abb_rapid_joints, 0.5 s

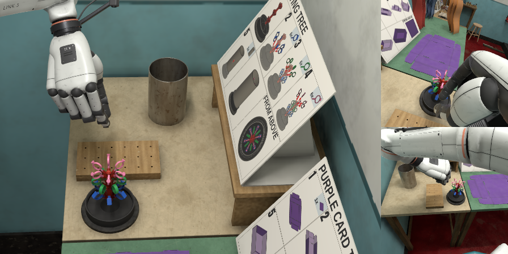R joints -21 22 86 -79 121 111, 600 20 193, 24 -24 -94, -54 -84 8, 0, tips 21 51 176, 22 82 178, 9 61 106, -14 57 94, -30 55 85. Torso joints 455. Base. Camera 134 -906 1157, 44 57 -69, 83 -56 6
MoveAbsJ [-20.8,21.6,86.1,-79.2,121.5,110.9], vmax, fine, tool0;
g_MoveTo 0.0;
Set_thumb [21.1,50.7,176.1];
Set_index [22.5,82.1,177.8];
Set_middle [8.6,61.4,105.7];
Set_ring [-13.7,56.7,94.1];
Set_little [-30.5,55.2,84.6];
Set_torso [454.8];
Set_base [0.0,0.0,0.0];

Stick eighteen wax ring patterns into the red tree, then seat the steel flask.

MoveAbsJ [-21.8,24.4,79.7,-79.0,110.2,97.1], vmax, fine, tool0;
Set_thumb [21.2,50.5,176.2];
Set_index [21.9,82.1,177.7];
Set_middle [8.6,61.4,105.8];
Set_ring [-13.6,56.3,93.5];
Set_little [-30.2,55.1,84.6];
Set_base [-0.2,-0.1,0.0];
